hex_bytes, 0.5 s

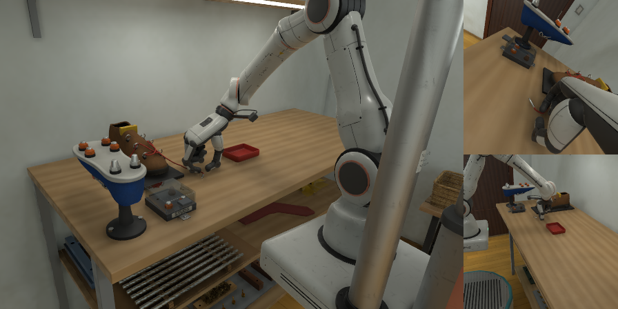R -76 447 944, -2 100 0, -88 -2 -48, 3, tips 24 49 155, 25 85 157, 9 62 105, -14 57 93, -30 56 85. Base. Camera 445, 2 37 93, 100 -4 0

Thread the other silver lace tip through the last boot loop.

7B97867FD800800800FA5800800800800800800800800800800800800800800800800800800
